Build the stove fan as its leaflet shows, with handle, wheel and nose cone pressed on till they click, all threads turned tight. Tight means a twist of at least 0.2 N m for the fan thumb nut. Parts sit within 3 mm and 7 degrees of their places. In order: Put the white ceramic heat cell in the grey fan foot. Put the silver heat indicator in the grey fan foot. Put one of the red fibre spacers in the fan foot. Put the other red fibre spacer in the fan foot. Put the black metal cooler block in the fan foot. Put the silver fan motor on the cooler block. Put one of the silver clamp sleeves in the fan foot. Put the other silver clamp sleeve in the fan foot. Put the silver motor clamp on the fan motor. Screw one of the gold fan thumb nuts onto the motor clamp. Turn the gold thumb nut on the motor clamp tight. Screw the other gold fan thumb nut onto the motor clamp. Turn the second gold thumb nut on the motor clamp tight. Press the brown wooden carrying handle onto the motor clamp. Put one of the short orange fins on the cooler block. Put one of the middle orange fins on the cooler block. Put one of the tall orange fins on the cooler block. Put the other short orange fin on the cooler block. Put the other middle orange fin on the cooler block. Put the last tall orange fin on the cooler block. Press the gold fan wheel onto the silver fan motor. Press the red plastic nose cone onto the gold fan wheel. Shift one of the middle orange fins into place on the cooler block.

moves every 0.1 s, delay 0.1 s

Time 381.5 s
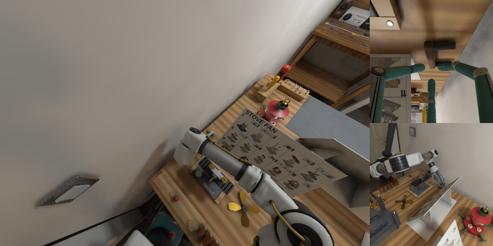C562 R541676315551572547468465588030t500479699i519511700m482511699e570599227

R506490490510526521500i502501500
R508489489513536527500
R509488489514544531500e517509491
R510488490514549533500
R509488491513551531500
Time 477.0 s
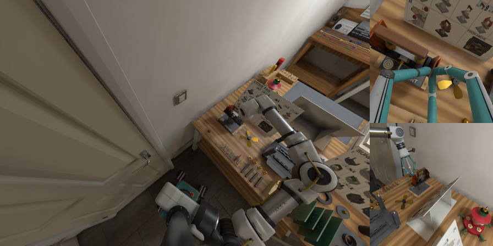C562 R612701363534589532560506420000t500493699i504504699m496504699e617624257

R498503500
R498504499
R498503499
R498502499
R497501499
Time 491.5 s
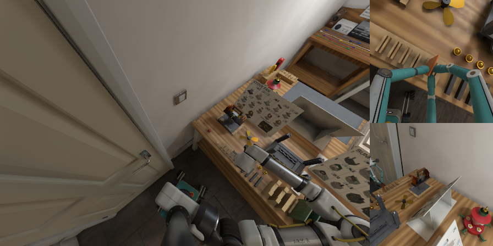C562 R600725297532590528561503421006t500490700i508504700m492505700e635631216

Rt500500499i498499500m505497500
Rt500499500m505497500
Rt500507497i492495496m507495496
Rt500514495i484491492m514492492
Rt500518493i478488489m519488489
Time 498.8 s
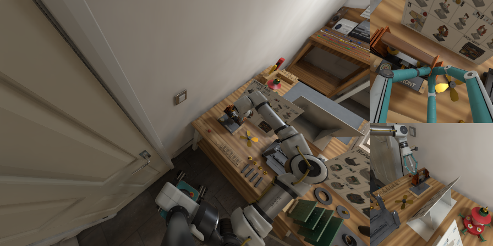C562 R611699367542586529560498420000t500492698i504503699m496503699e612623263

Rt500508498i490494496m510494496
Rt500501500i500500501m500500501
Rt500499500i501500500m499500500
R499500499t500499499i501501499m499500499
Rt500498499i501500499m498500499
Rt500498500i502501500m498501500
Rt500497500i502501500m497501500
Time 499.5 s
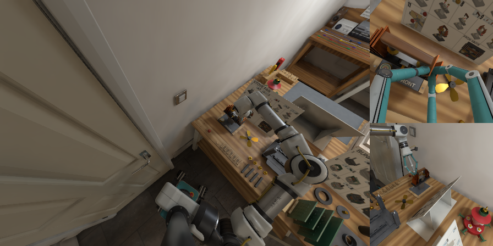C562 R611700367542586529560498420006t500489698i507505699m493505699e612623263

hold
Rt500499500i504502500m496502500
Rt500500501
hold
Ri501500500
hold
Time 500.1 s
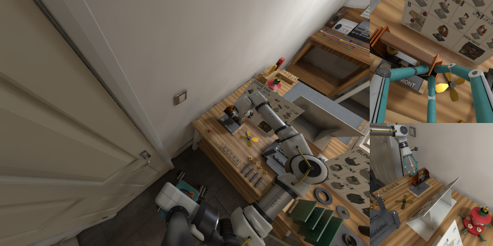C562 R611700367542586529560498420013t500487699i511507699m489507699e612623263

Rm499500500
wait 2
R498497500
R497496499
R497495499
R497495498
R497495498
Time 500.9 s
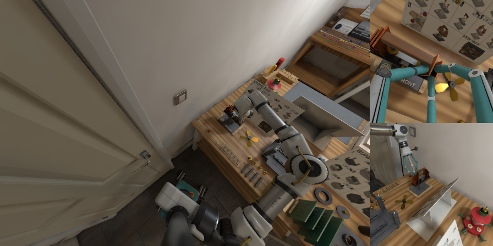C562 R610699367542586529560498420014t500487699i511507699m488507699e612623263

R497495498
R496494498
R495492497
R494489496
R493487496
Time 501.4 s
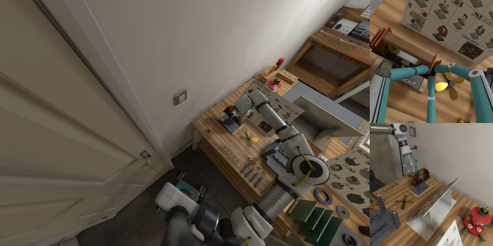C562 R609696365542586529560498420014t500487699i511507699m488507699e611621262

R494489497
hold
R497497499
hold
hold
hold
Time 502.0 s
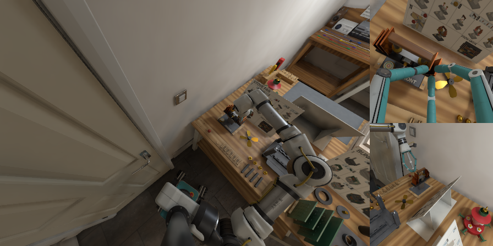C562 R608694365542586529560498420014t500487699i511507699m488507699e611620262

R505499491504500504500
R511499483509500507500
R517502477513500510500e536507454
R518505478514500510500e536512451
R518512482514500511500
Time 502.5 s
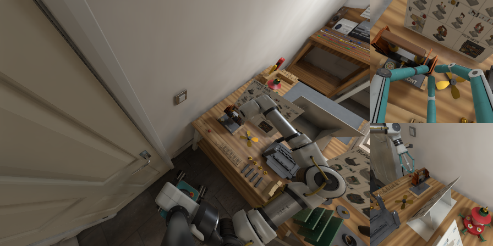C562 R612695360534585539559513420014t500487699i511507699m488507699e621622250

R518518486513500511500
R516519491511500509500
R512518496508500506500
R507515501505500504500
R503514504
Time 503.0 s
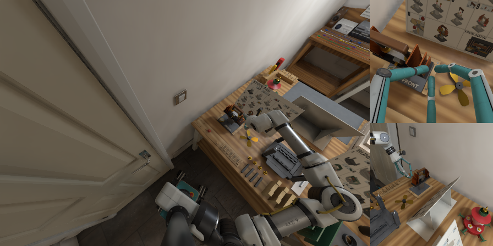C562 R618702358525582551557531424014t500487699i511507699m488507699e629630237

R501510505
R498505505
R497502504
R496499504
hold
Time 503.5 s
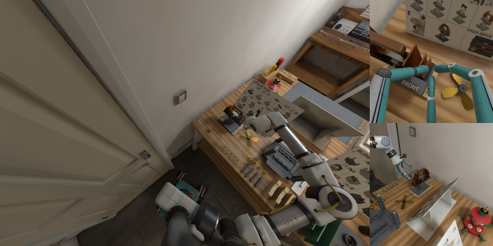C562 R618705360524582552556532424014t500487699i511507699m488507699e629632239

R497498502
R497499502
hold
R497499501
hold
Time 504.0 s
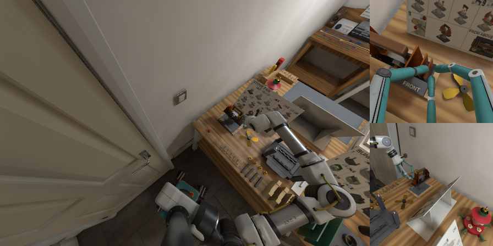C562 R617705360524582552556532424014t500487699i511507699m488507699e629632240

hold
hold
R498499500
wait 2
R498498500
R498498501
hold
R498499501
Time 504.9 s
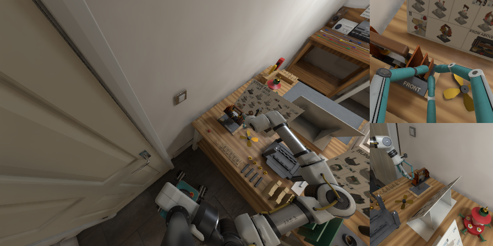C562 R617705361524582552556532424014t500487699i511507699m488507699e629632240

hold
R498499500
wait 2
R499498498
R500498496
R500494492
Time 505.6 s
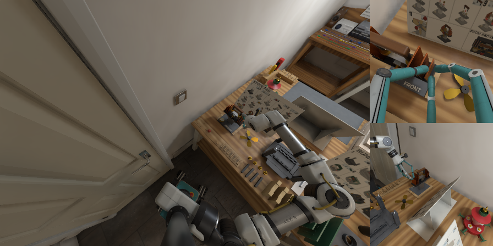C562 R617705360524582552556532424014t500487699i511507699m488507699e629632240

R500490489
R500486486
R500485485
R499489488
hold
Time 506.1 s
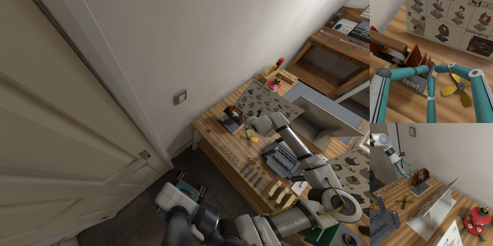C562 R617701356524582552556532424014t500487699i511507699m488507699e630631235

hold
R498498500
hold
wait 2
R499504503
R500508507
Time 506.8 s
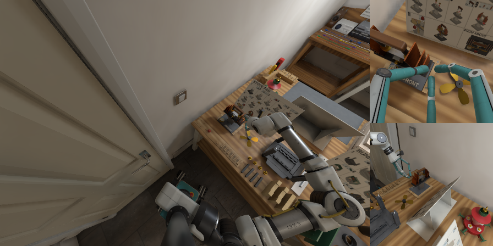C562 R618700355524582552556532424014t500487699i511507699m488507699e630630235

R501512510
R501512511
R500509508
R498505505e498500505
R497500503e499499502
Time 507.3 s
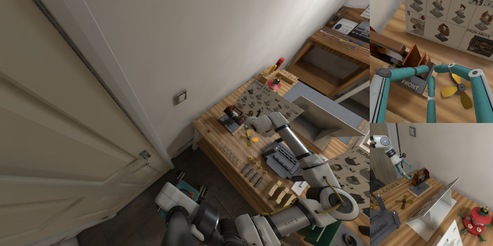C562 R618705359524582552556532424014t500487699i511507699m488507699e629632238

R497498502
R497498502
R497499502
R497499502
R497499502
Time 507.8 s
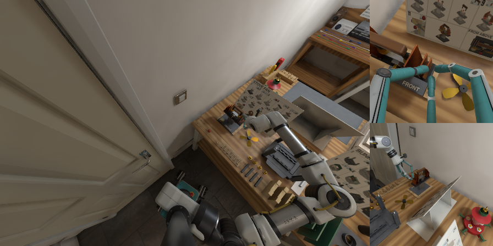C562 R618705360524582552556532424014t500487699i511507699m488507699e629632240

R497499501
R497499501
R497498501
hold
hold
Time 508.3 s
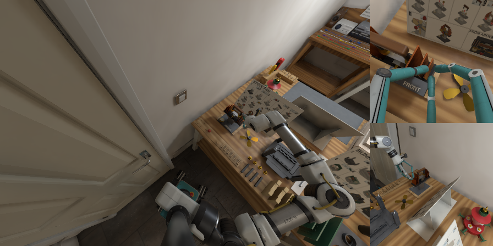C562 R617705361524582552556532424014t500487699i511507699m488507699e629632240

R498499500
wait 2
R498499500
hold
R498498501
R497498501
hold
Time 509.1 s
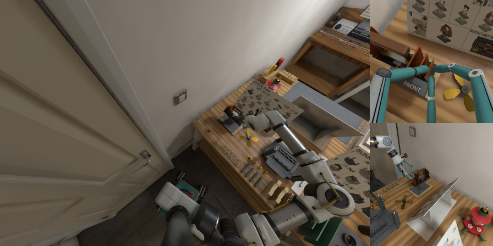C562 R617705361524582552556532424014t500487699i511507699m488507699e629632241

R497499501
hold
hold
hold
hold
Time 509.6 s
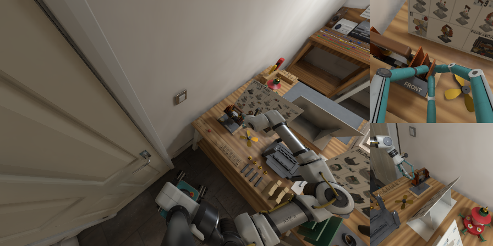C562 R617705362524582552556532424014t500487699i511507699m488507699e629632241

R499499499
hold
hold
R499498499
R499498499
hold
R499499499
R499499499
hold
R499499499
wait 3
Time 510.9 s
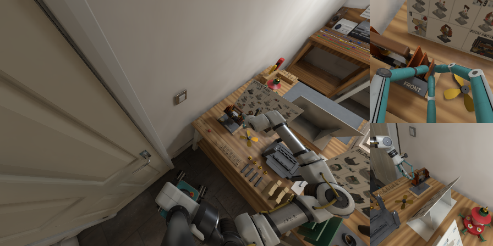C562 R617706361524582552556532424014t500487699i511507699m488507699e629632241

R502498494499499500500
R507499488496497500500
R518505482490493501500
R528514479482488502500t500496500i503501500m498501500
R535525479475482505500t500491500i508504500m493504500
R537532481471478507500t500488500i510506500m490506500
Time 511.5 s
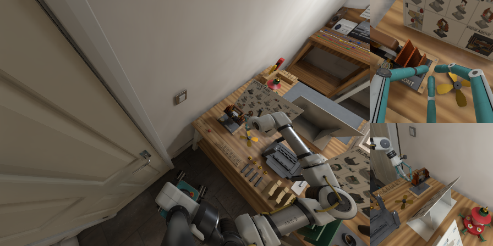C562 R624709355519589543563523425017t500485699i513507699m487507699e631636239

R536536483469475510500
R534539484470473512500
R529543486473474513500
R524546487477477512500
R515542490484484509500
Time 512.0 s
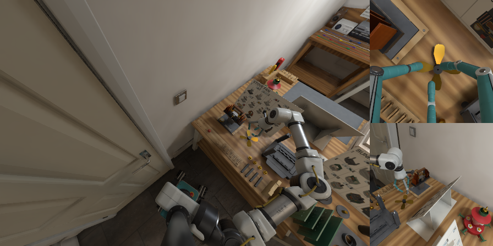C562 R637726346495600505584507446038t500474699i522513699m478513699e624649256

R508533492491491505500
R502520495496496502500
hold
hold
hold
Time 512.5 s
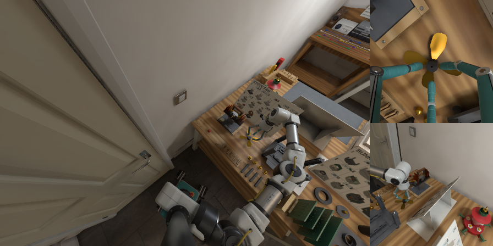C562 R639737342488599492589507455038t500474699i522513699m478513699e620656263

R499499499
hold
R499503499
R498511499
R498516498
R497517498
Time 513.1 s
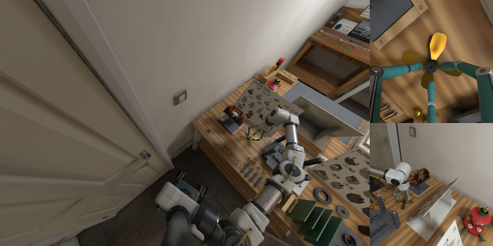C562 R640740342488599492589507455038t500474699i522513699m478513699e620657263

R497515498
R497514498
R497510498
hold
R498501499
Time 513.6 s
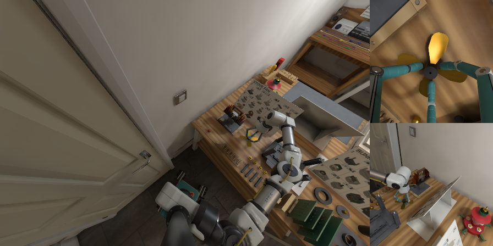C562 R639746342488599492589507455038t500474699i522513699m478513699e620660262

hold
Rt500505500i496497500m504498500
hold
Rt500505500i496497500m504498500
Rt500505500i496498500m504498500
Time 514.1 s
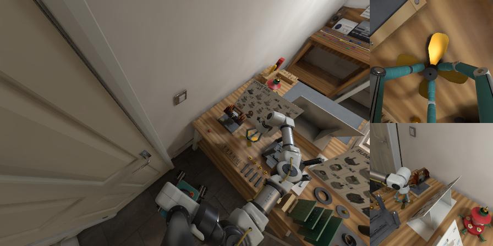C562 R639746342488599492589507455029t500479699i518510699m482511699e620660263

Rt500505500i496498500m504498500
Rt500505500i496498500m503498500
Rt500501500i499499500m500499500
Rt500508497i489494496m510494496
Rt500516494i480488491m520488492
Rt500521492i473484488m526485489
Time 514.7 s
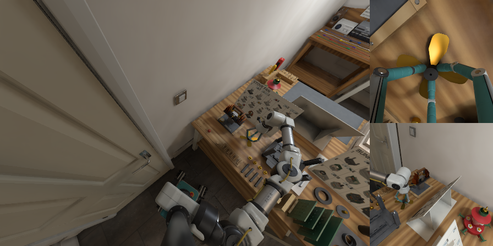C562 R639746342488599492589507455022t500484699i515509699m485510699e620660263

Ri475485489
hold
Rt500518493
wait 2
Rt500518494i475486489m526484489
R498497499
R498491499
R498482499
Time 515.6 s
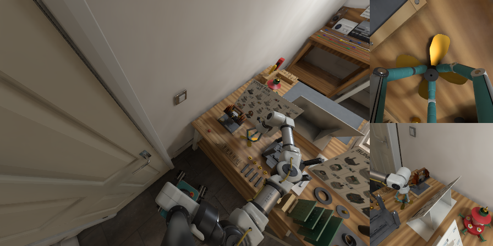C562 R639746342488599492589507455020t500485698i514508699m485510699e620660262

R497470499
R495460499501499499500t500515495i479489491m522486490
R489452498503499496500t500511497i482491494m518488493
R483447496505499493500
R474446494509500487500e517456465
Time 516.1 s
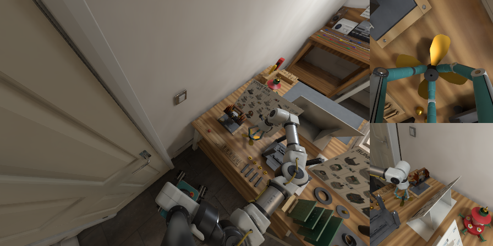C562 R637733341491599494589506456021t500484699i514509699m484509699e623650257

R465449494513500481500i483491493m519489493
R457455494517499476500
R451462494519499474500
R447471496521499473500
R446479498521499472500t500514496i482490493m521489492
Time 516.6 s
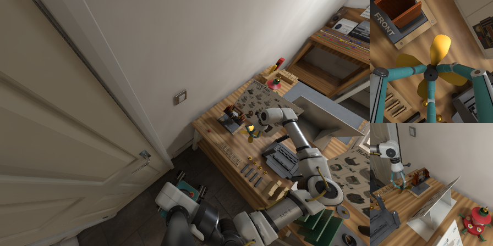C562 R624714341521597515589487455021t500484699i514509699m484509699e627631243

R445486501520498472500
R446492505520498472500t500516494i480489491m524488490
R447498509520499471500t500518494i477487490m526486489
R448503513521499471500t500518493i476486489m527485488
R450509518521499471500i475486489
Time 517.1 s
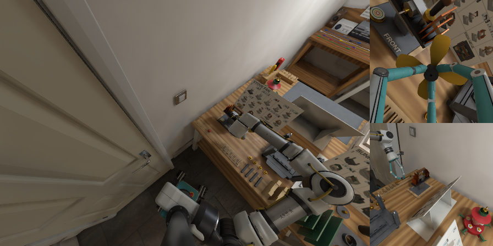C562 R606708345556572540580465450020t500485698i514509699m484510699e615620257

R452514523521499471500
R456520530521500472500e426530579
R460524536520500473500
R470525540518499476500
R481524540514499480500t500515496i478488491m524486490
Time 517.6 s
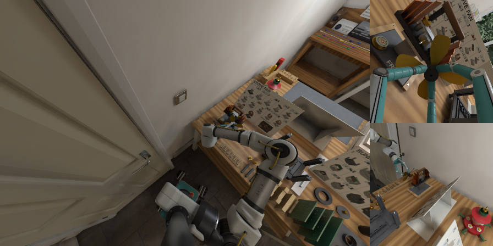C562 R590713357577531555563452439020t500485698i514509699m484510699e588631286

R494517533510499486500t500513496i480490492m522488491
R503510524t500515495i478488490m525486489
Rt499518494i475487489m527485488
R504500505t499515495i479489491m524488490
Rt499512496i483491493m520490492
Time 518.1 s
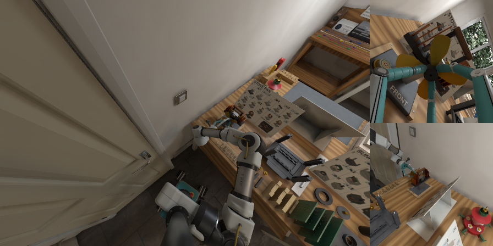C562 R590717368580512558556450434020t500484698i514509699m484509699e579640292

hold
hold
R498499500
R499499500501500499500
R501499502
R503499503501499498500
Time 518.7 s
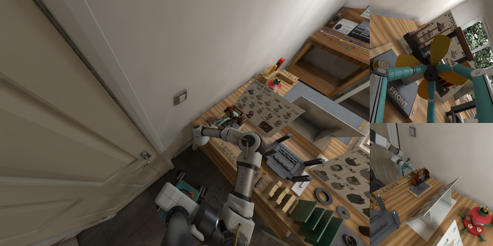C562 R590717368580512558556450434021t500484699i514509699m484510699e579640292

R504499504501499498500
R504499503501499498500
hold
hold
Rt499511497
